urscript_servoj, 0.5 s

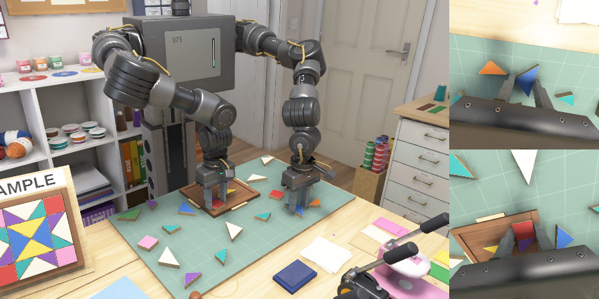R joints 90 17 -117 106 -64 -8 -6, 454 -134 36, 0 0 -100, 7 -100 0, 42. L joints 88 -3 -120 58 -62 13 -27, 602 60 30, 0 0 -100, -3 -100 0, 38. Torso joints 757. Base. Camera 1165 -604 604, -74 52 -42, 58 82 0
servoj([1.5628, 0.2895, -2.0358, 1.8568, -1.1240, -0.1344, -0.1005]) # right
rq_move(157) # right
servoj([1.5284, -0.0471, -2.1002, 1.0059, -1.0884, 0.2355, -0.4734]) # left
rq_move(167) # left
set_torso([0.757])
set_base([0.000, 0.000, 0.0000])

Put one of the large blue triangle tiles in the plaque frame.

servoj([1.6052, 0.3427, -2.0263, 1.9054, -1.1392, -0.1098, -0.1432]) # right
rq_move(141) # right
servoj([1.5845, -0.0255, -2.0398, 1.1333, -1.1424, 0.2035, -0.3866]) # left
rq_move(181) # left
set_base([0.000, 0.000, 0.0001])
